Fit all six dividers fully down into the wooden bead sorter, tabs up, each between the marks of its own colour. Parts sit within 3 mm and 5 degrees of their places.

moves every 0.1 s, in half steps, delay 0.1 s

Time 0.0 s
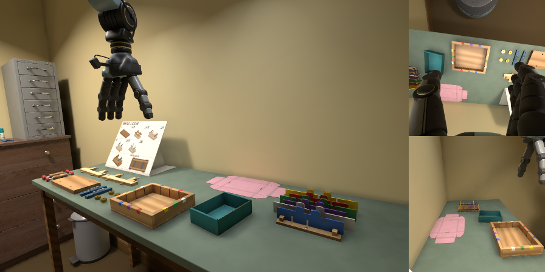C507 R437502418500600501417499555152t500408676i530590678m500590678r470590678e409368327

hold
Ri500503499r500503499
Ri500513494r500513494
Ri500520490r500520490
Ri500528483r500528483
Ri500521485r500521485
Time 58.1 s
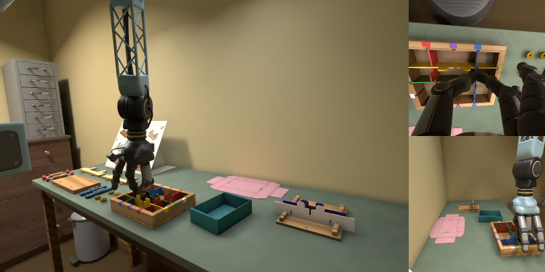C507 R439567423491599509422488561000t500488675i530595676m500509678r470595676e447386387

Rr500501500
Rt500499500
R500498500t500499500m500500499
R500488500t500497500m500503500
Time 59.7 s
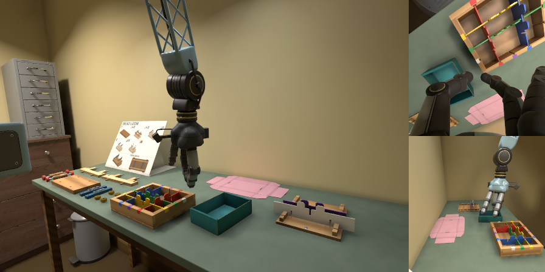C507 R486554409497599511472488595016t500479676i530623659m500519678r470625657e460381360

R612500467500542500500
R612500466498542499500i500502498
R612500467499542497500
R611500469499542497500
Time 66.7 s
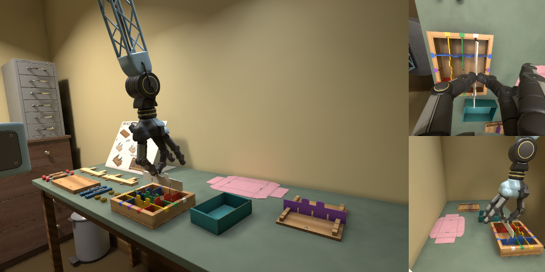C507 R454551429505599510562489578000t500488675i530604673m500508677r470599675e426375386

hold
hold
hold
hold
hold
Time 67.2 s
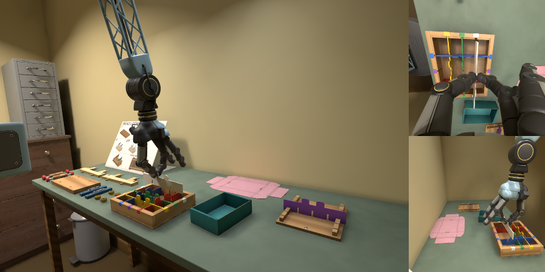C507 R454552429504599511562489578000t500488675i530604673m500508677r470599675e427376387

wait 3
R499502502
R499506504502500501500
R496508505
R496508505
R494508504500498500500
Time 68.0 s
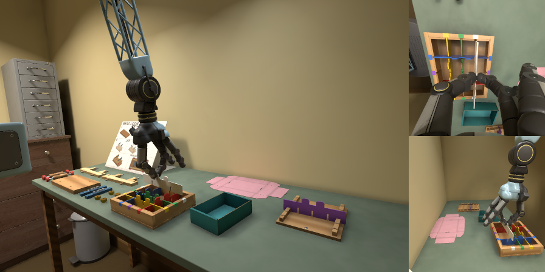C507 R453554430504599511562489577000t500488675i530604673m500508677r470599675e428377387

R494510504503498499500
R497510503
R499510502
R499510502
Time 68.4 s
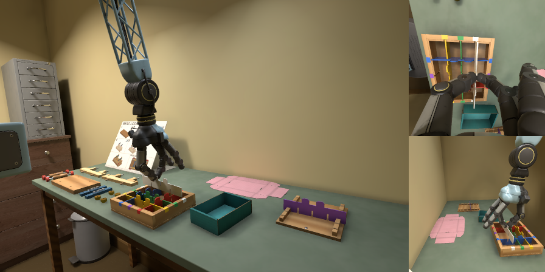C507 R453556431505599512561487578000t500488675i530604673m500508677r470599675e429378389

R500510500
R500510500
R501510498497500497500
R503508499494500494500
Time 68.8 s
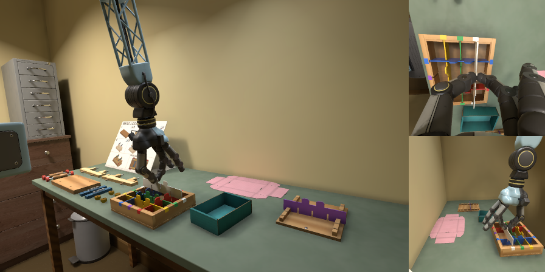C507 R453558431505599512561488578000t500488675i530604673m500508677r470599675e430380390

R500504500496500494500
R500506500497500495500
R501508498
R499508502500500500500
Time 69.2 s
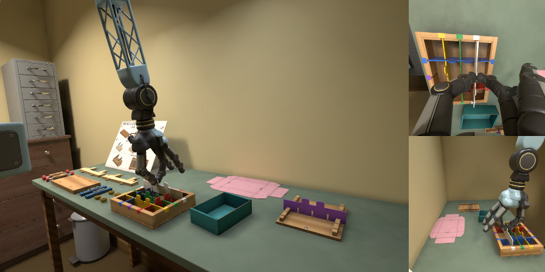C507 R453560431508599509561488578000t500488675i530604673m500508677r470599675e425381395

R499508502
R500510500
R498510499
R500510500
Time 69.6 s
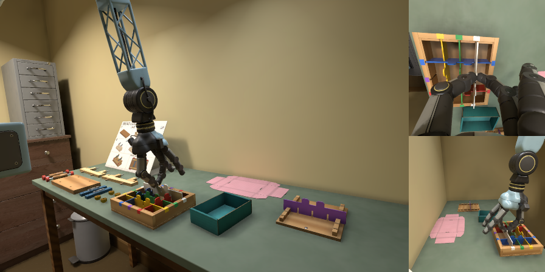C507 R452562431508599509561488578000t500488675i530604673m500508677r470599675e426383397

R500510500
R500512500
R500512500
R500510500
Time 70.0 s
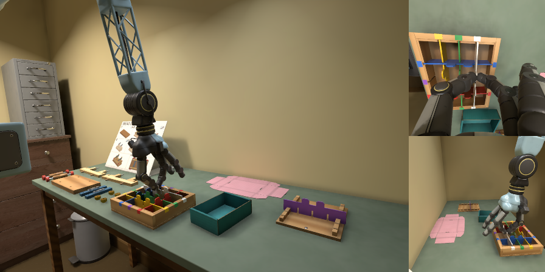C507 R452564431508599509561488578000t500488675i530604673m500508677r470599675e427384398

R500510500
R500510500499500497500
R500508500
hold
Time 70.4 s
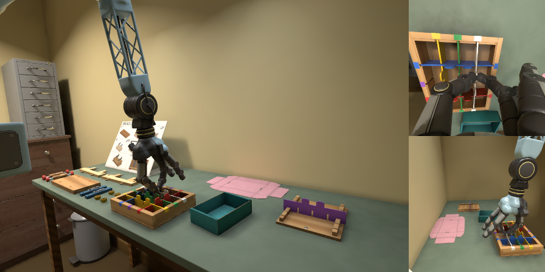C507 R452566431509599509561488578000t500488675i530604673m500508677r470599675e427386401

hold
hold
Rt500511495i500504497m500484492r500499500
R500498500t500505498i500502499m500493497
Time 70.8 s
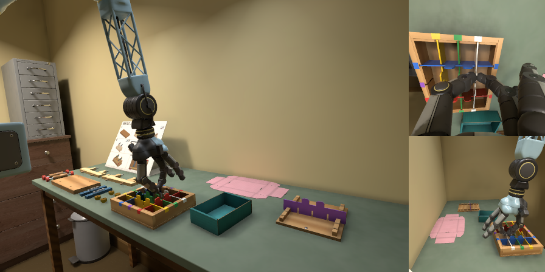C507 R452567431509599509561488578000t500488675i530604673m500508677r470599675e427386401

Rt500499500i500501500m500500501r500501500
Rm500501500r500501500
Rt500499500
R500498500i500499500m500500499
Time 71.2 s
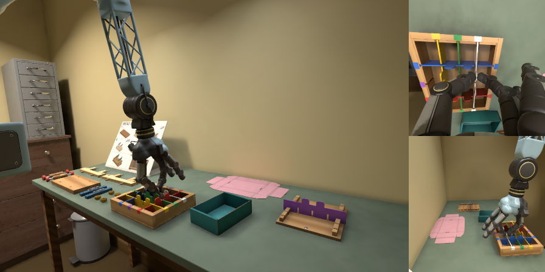C507 R452566431509599509561488578001t500486675i530603673m500510678r470599675e427386401

R500488500t500498500i500502499m500503500r500503498
R503476499t500493500i500506496m500508500r500508495
R512458496t500491500i500514490m500508500r500514491
R531446489t500495500i500513491r500516490
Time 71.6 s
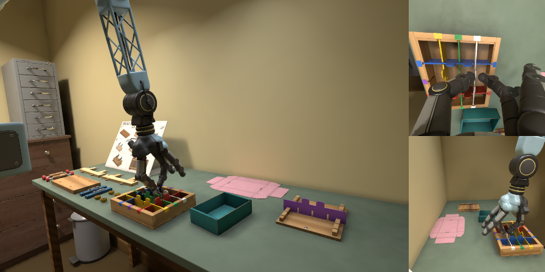C507 R453561431509599509561487578012t500481676i530607671m500516678r470606671e425382397

R567456476499500502500i500512491r500516489
R599472468i500506495r500511491
R614488462i500508493r500506495
R614494462r500505496
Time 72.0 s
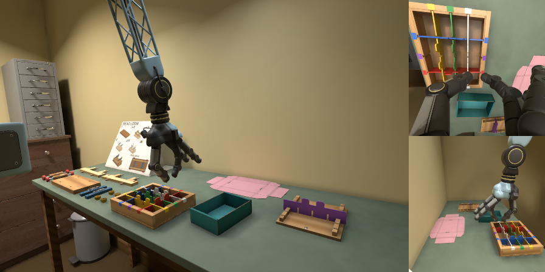C507 R472554424508599509561488578017t500479676i530619662m500519678r470620661e435379386

R614498460
R618500461499500502500
R619500459r500503497
R617500459i500501499
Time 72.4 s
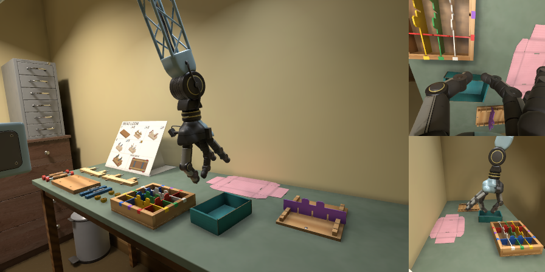C507 R495554417507599508561489579017t500479676i530624658m500519678r470622659e447382379

R617500459e557524466
R619500459
R618500461
R617500459
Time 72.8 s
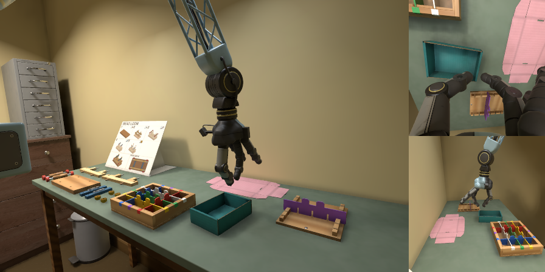C507 R521554408507599508561489579017t500479676i530625657m500519678r470622659e461387371

R618500461500500500500
R616502461
R612504461
R604506465
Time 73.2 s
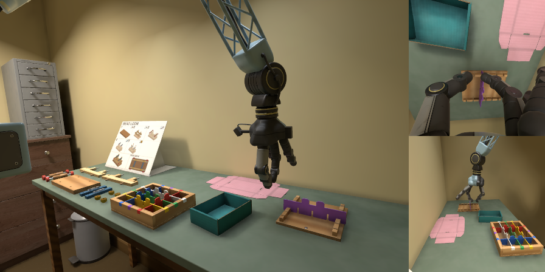C507 R549554398506599508561490579017t500479676i530625657m500519678r470622659e477398361

R587510472
R568514478
R540518486
R517518493500500500500
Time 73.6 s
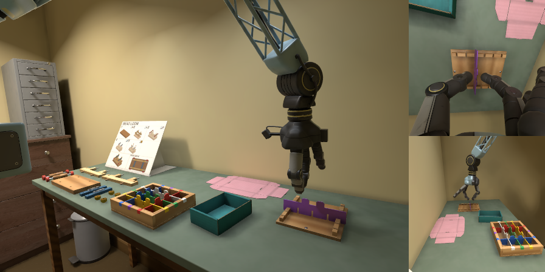C507 R564557394506599508561490579017t500479676i530625657m500519678r470622659e484404358

R505512497
hold
hold
hold
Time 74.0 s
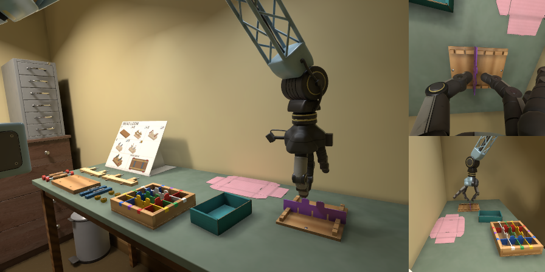C507 R565559393506599508561490579017t500479676i530625657m500519678r470622659e486407358

hold
R499508502t500501500m500499500r500503497
R499516504t500504500m500496500
R499522504
R500520500t500502500i500499501m500497499r500503498
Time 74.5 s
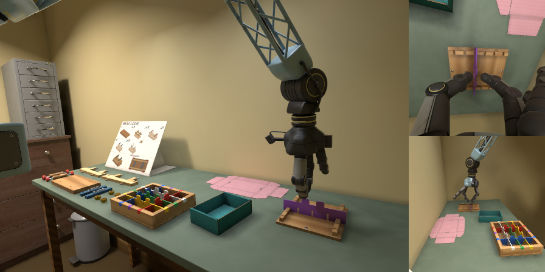C507 R565561394506599508561490579015t500480676i530625657m500518678r470622660e487408358

R500516500t500506498i500495504m500490496r500500499
R500514500t500499500i500501500m500500501r500503497
R500512500t500504499i500499501m500495499r500499500
R501510498t500499501i500503498m500504502r500503498
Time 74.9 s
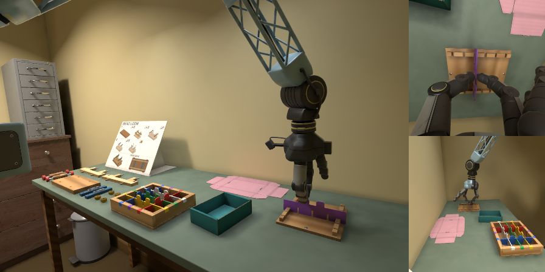C507 R565565394506599508561490579004t500484675i530622659m500511676r470622659e488411359

Rt500500501
hold
hold
R498502499t500501500m500499500
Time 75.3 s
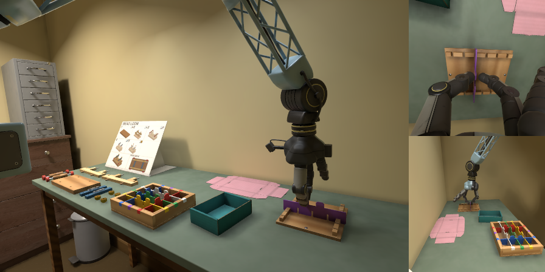C507 R565566394506599508561490579007t500483676i530625657m500514678r470625656e489412359

Rt500505500m500496500
R498502499500502500500
Rt500505500m500495500
Rt500505500m500495500
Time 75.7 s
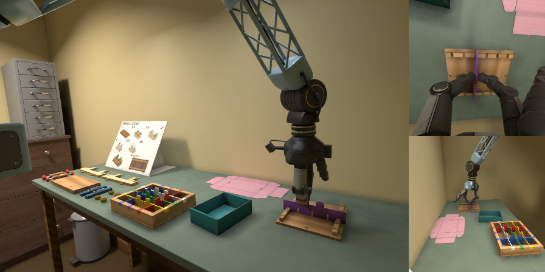C507 R565566393506599508561490578002t500486676i530625657m500512678r470625657e489412359

Rt500503499i500499501m500495498r500499501
Rt500507496i500496503m500487494r500496503
R500498500t500512493i500492507m500480489r500492507
R500488500t500513493i500493506m500480489r500492506
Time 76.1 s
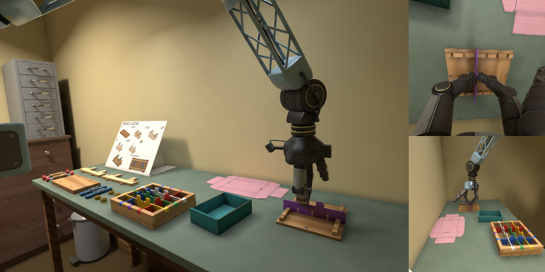C507 R565566393506599508562490578000t500488676i530624658m500510678r470623658e489412359

R500474500t500514494i500492506m500479490r500492506
R500450500i500492506m500480490r500492506
R494432500500498500500i500492506r500492505
R464428507500486500500t500513494i500492505r500492505
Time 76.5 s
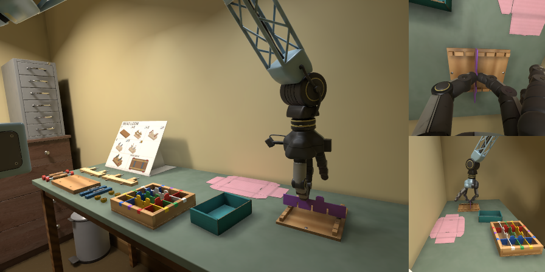C507 R565561393506599508562490578000t500489675i530614666m500509677r470614666e486408358

R430440515500472500500r500492505
R406462522500462500500i500497502r500492505
R393482524499458502500i500495503r500492504
R386496526499456504500
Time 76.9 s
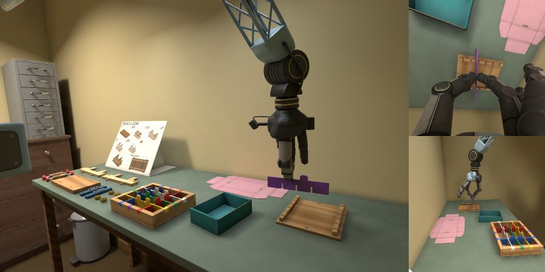C507 R552548396505599509546489588000t500489675i530606671m500509677r470604672e477395355

R384500527501454504500i500497501r500496502
R386500526501456503500i500498501r500496502
R387500524501456503500i500498501
R386500527499456502500i500496502
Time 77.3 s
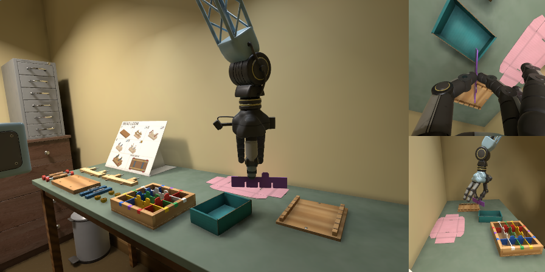C507 R527548401501599511514489598000t500489675i530602673m500509677r470597675e469387353

R386500527499454502500
R386500526499454504500
R387498524499456504500
R386500526501456504500i500498501
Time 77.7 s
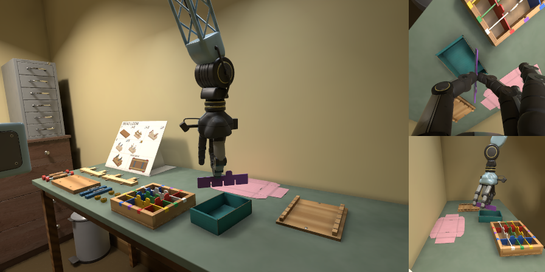C507 R501548407497599510480490598000t500489675i530598675m500509677r470595676e462381354

R386500527501456503500
R389500524499456502500
R388500526499456502500
R391502525499458502500
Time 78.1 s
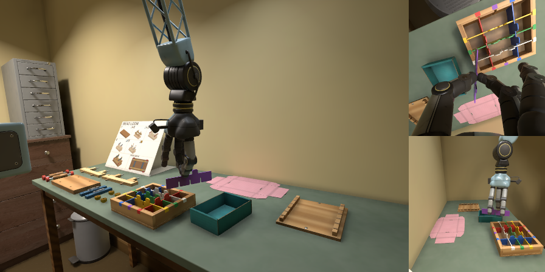C507 R476548412493599508449490585000t500489675i530597676m500509677r470595676e455377358

R400506522499460502500
R416510519499466502500
R436516515499476502500
R466518508499488502500
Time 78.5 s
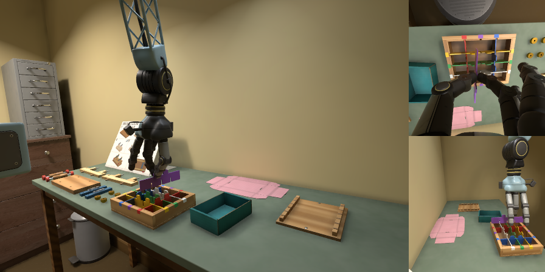C507 R453549418491599505425490565000t500489675i530597676m500509677r470595676e449376367

R489520503499496502500
R500512500
hold
hold
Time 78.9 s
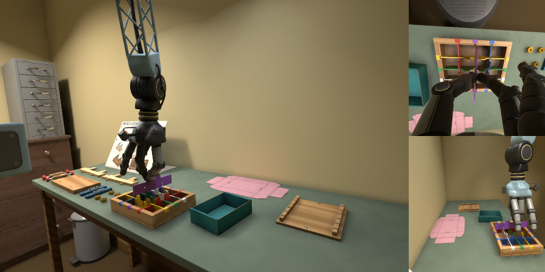C507 R450553418490599504422490562000t500489675i530597676m500509677r470595676e450378369

hold
hold
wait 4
R499502497
R497506495502500501500
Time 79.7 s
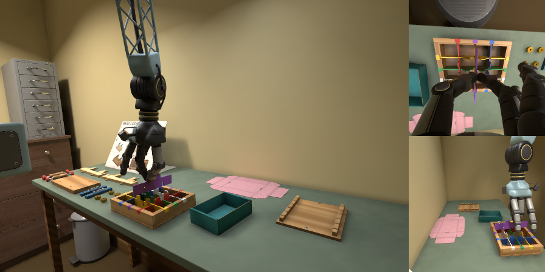C507 R450552418490599504422490562000t500489675i530597676m500509677r470595676e450378369

R496508494501500503500
R496508492501500503500
R498508493
R498508493
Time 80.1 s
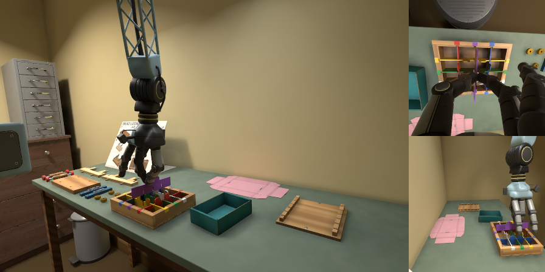C507 R449554417489599505423488562000t500489675i530597676m500509677r470595676e452379368

R497508495502500501500
R499510497
R499510497
R500512500
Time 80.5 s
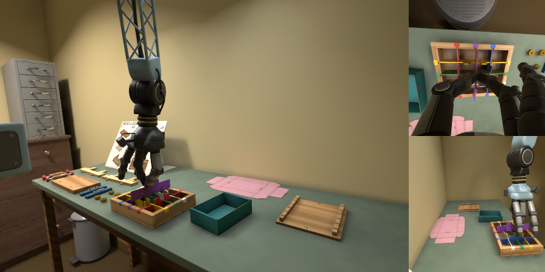C507 R449556416488599506423487562000t500489675i530597676m500509677r470595676e453380369

R500512500
R500510500503500499500
R501506503506500496500
R499504502506500496500
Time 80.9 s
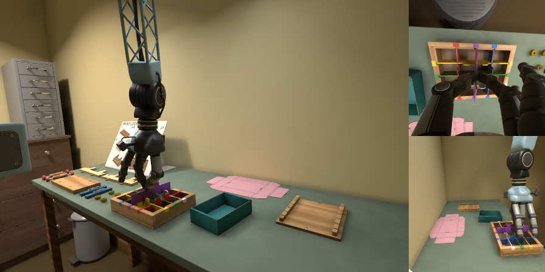C507 R449559416489599507423487562000t500489675i530597676m500509677r470595676e454382371

R500506500503500497500
R501508498
R499508497
R498508499
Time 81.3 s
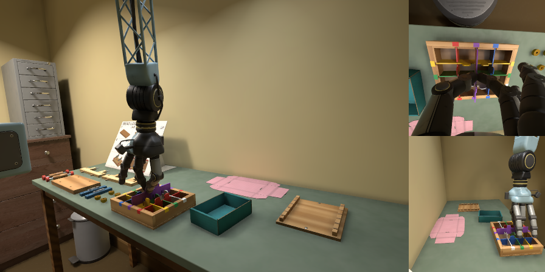C507 R449560416491599509422487562000t500489675i530597676m500509677r470595676e453382373

R500508500
R500510500
R500510500
R500512500
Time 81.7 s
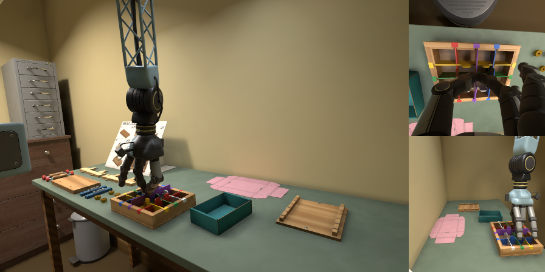C507 R449562416491599509422487562000t500489675i530597676m500509677r470595676e453383375

R500512500
R500512500
R498510499
R498510499
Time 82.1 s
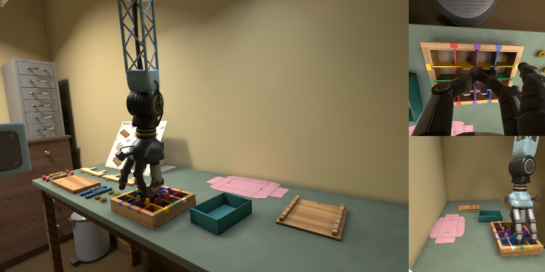C507 R449565416491599509422487562000t500489675i530597676m500509677r470595676e454385378

R500510500501500498500
R500508500
hold
hold
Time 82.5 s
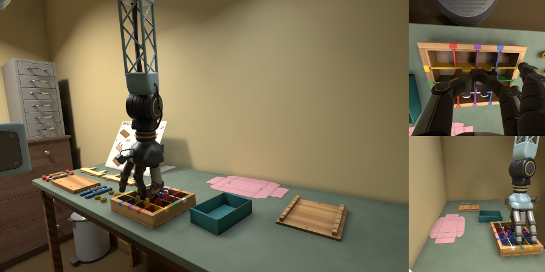C507 R449567416492599509422488562000t500489675i530597676m500509677r470595676e454386380

R500500500t500508497m500487495
R500498500t500501499m500498499
Rt500499500m500501500
hold
Rt500499500
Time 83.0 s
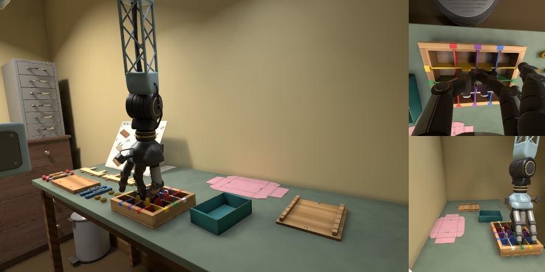C507 R449566416492599509422488562000t500487676i530597676m500511678r470595676e454386379

R500496500m500500499
R500486500t500496499m500504499
R500474500t500491500i500513493m500509500r500513493
R500450500t500488500i500520488m500512500r500519490
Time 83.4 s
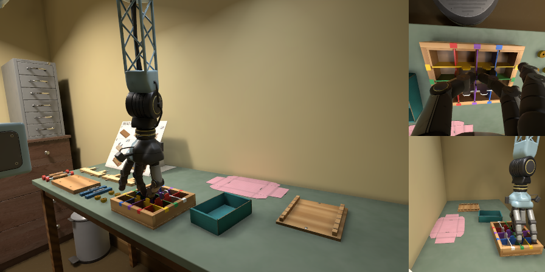C507 R449563416492599509422488562008t500484675i530599675m500515677r470597675e452384377

R501424498t500487501i500520487m500512501r500523485
R499402497t500488500i500515489m500511500
R497396495t500491500i500509492m500508500r500511491
R494408492i500506495m500505500
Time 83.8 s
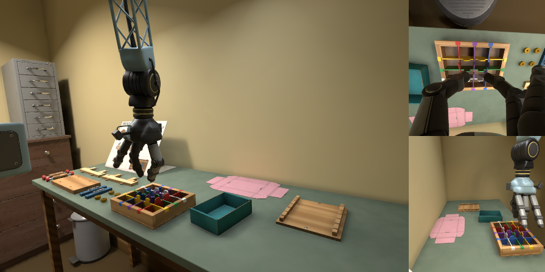C507 R448547416492599510422488562033t500471676i530620661m500527678r470619662e447375364

R491428489i500504497r500504496
R490460486r500502498
R489488484
R493502489i500501499
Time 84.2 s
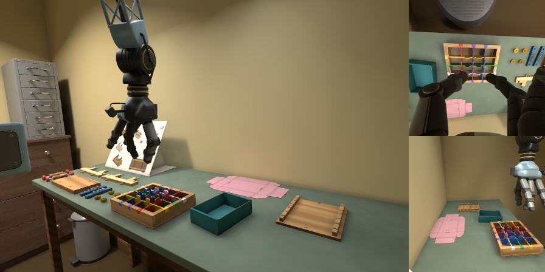C507 R446534412492599509422488562040t500467676i530623658m500530678r470624657e437365350

R497502495i500502498
hold
hold
hold
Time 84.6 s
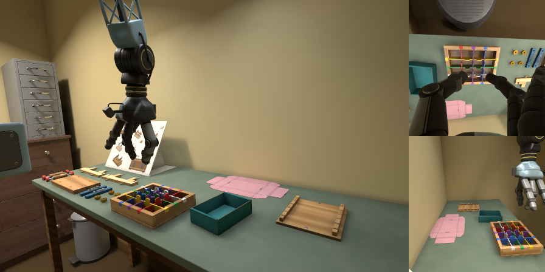C507 R446534412492599509422488562040t500467676i530623659m500530678r470624657e438365349

Ri500503497
hold
hold
hold
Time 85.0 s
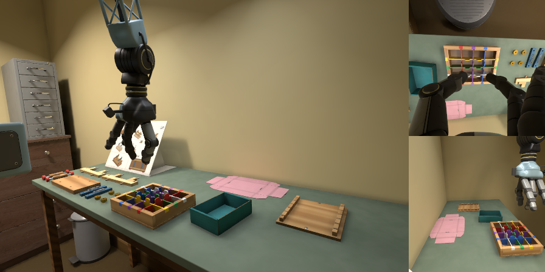C507 R446534412492599509422488562040t500467676i530623659m500530678r470624657e438365349

hold
hold
hold
hold
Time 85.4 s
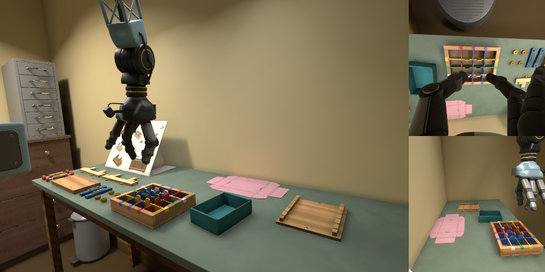C507 R446534412492599509422488562040t500467676i530623659m500530678r470624657e438365349

done
